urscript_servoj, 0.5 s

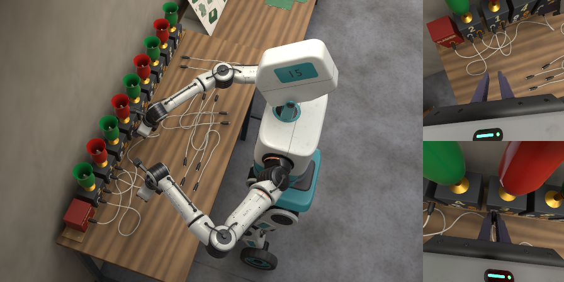R joints 88 -12 -99 40 72 -68 61, 661 62 61, 45 -2 -89, -4 -100 1, 13. L joints 121 70 -112 105 96 -79 20, 489 358 179, 27 -7 -96, -24 -97 0, 26. Torso joints 359. Base. Camera 103 968 1804, 12 -48 -87, -96 -29 3
servoj([1.5303, -0.2168, -1.7363, 0.7029, 1.2513, -1.1917, 1.0588]) # right
rq_move(230) # right
servoj([2.1036, 1.2174, -1.9513, 1.8303, 1.6830, -1.3801, 0.3480]) # left
rq_move(203) # left
set_torso([0.359])
set_base([0.000, 0.000, 0.0000])

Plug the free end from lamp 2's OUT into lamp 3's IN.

servoj([1.5304, -0.2022, -1.7364, 0.7298, 1.2291, -1.1798, 1.0807]) # right
rq_move(255) # right
set_base([0.000, 0.000, 0.0003])
